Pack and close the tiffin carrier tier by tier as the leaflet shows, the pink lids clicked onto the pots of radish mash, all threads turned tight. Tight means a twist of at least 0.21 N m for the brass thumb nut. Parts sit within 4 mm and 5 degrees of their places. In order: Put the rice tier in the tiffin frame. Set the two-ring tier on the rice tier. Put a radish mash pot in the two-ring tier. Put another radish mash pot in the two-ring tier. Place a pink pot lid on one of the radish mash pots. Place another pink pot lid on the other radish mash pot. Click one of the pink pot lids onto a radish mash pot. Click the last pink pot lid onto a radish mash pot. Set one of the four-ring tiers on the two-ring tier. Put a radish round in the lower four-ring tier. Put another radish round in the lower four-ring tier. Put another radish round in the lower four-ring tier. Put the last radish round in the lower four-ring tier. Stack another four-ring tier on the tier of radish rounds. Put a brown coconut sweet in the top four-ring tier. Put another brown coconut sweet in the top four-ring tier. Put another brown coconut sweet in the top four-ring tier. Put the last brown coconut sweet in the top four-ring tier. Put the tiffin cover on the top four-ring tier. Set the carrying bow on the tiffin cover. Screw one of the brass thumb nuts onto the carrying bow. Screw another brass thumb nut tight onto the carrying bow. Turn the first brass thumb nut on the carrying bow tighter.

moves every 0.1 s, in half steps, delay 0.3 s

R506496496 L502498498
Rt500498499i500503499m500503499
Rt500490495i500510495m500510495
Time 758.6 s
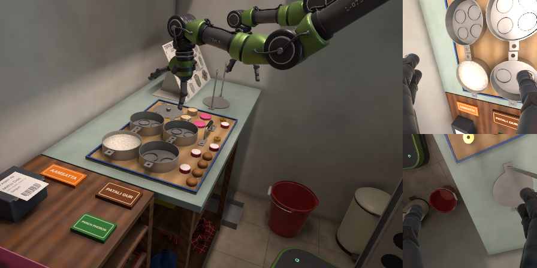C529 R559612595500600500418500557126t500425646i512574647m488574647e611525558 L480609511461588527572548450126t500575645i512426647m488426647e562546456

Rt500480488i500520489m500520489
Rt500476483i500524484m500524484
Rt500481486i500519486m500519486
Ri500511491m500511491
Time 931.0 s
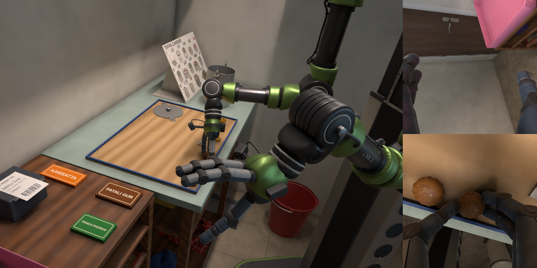C529 R523660496500600500487500599030t500476645i512524646m488524647e604588497 L508585342413534464531594513126t500575645i512426647m488426647e623588390

R509440578500532504500
R510446598500540504500
R511448610500546506500
R509450616500548506500
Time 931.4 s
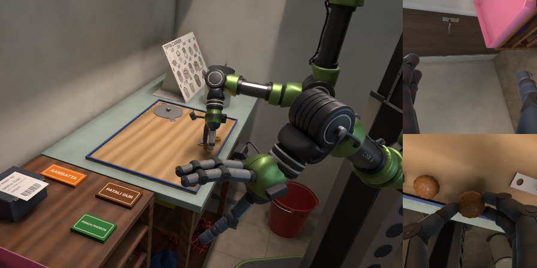C529 R524652501499600500495500600030t500476645i512524646m488524647e606588496 L508586342413534464531594513126t500575645i512426647m488426647e623588390

R509448620500548506500
R511448624502548506500
R512446628502548508500
R512444630504548508500
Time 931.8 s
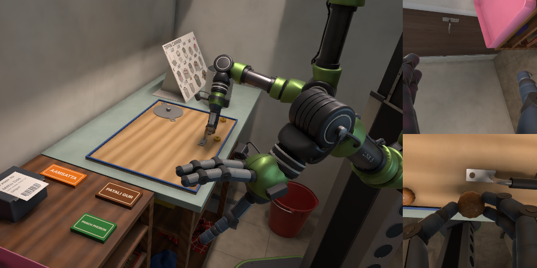C529 R525643519496600500521501598030t500476645i512524646m488524647e607588494 L508585342413534464531594513126t500575645i512426647m488426647e623588390

R510442632504548506500
R510442632504546506500
R512442632504542506500
R512444632504540506500
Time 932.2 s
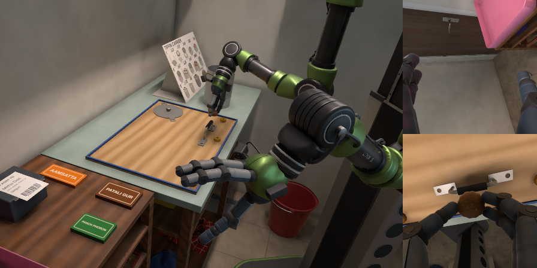C529 R526634540491600503547502588030t500476645i512524646m488524647e603588496 L508585342413534464531594513126t500575645i512426647m488426647e623588390

R512444632506538506500
R512442632506536506500
R512442632506534506500
R512442632506532506500
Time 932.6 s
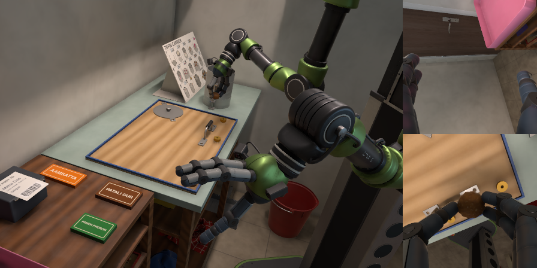C529 R528626560490599506565502576030t500476645i512524646m488524647e597588503 L508585342413534464531594513126t500575645i512426647m488426647e623588390

R512442632506530506500
R512444632508530506500
R512450634508528504500
R512460634508526504500
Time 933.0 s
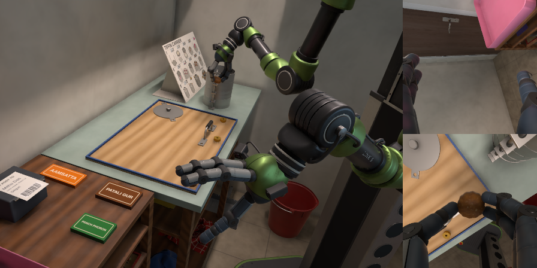C529 R529616582488599511579503561030t500476645i512524646m488524647e591586515 L508585342413534464531594513126t500575645i512426647m488426647e623588390

R510478636508526504500
R512498638508524506500
R512512632508522506500
R511520622508520504500
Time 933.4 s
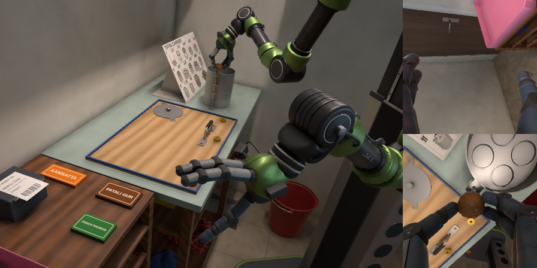C529 R531608608488598518589503546030t500476645i512524646m488524647e587581529 L508585342413534464531594513126t500575645i512426647m488426647e623588390

R510518598506516504500
R508514570506512502500
R506508538504506502500
R503502516
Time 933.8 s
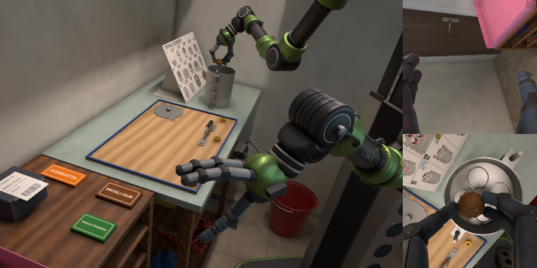C529 R533610630488597522594503534030t500476645i512524646m488524647e585575543 L508585342413534464531594513126t500575645i512426647m488426647e623588390

hold
hold
hold
hold
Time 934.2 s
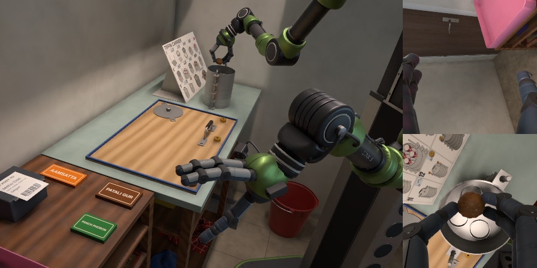C529 R534611637488596524595504530030t500476645i512524646m488524647e584572548 L508585342413534464531594513126t500575645i512426647m488426647e623588390

hold
hold
R504498496
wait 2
Rt500507498m500491497
hold
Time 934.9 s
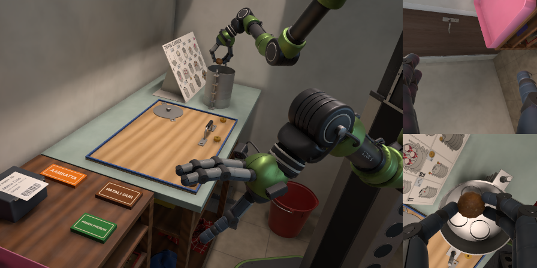C529 R533612637488596525595504530030t500476645i512524646m488524647e584572548 L508585342413534464531594513126t500575645i512426647m488426647e623588390

hold
R500510498
R500524498
R500544498
R500554498
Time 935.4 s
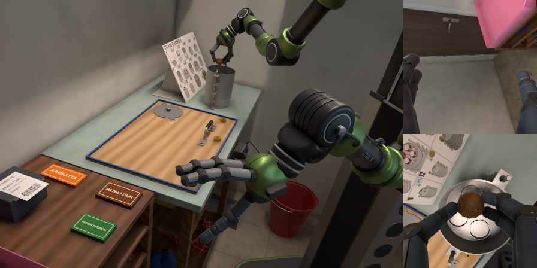C529 R534612637488596525595504530030t500476645i512523646m488523646e584572548 L508585342413534464531594513126t500575645i512426647m488426647e623588390

R500552498
R500542500
R502528500
R502518498t500506499i500495499m500495499
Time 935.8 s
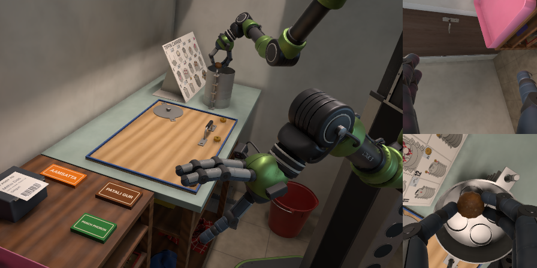C529 R533617637488596525595504530030t500476645i512523646m488523646e584572547 L508585342413534464531594513126t500575645i512426647m488426647e623588390

R504510498t500502500i500498500m500498500
Rt500499500i500501500m500501500
Rt500498500i500502500m500502500
Rt500498500i500503500m500502500
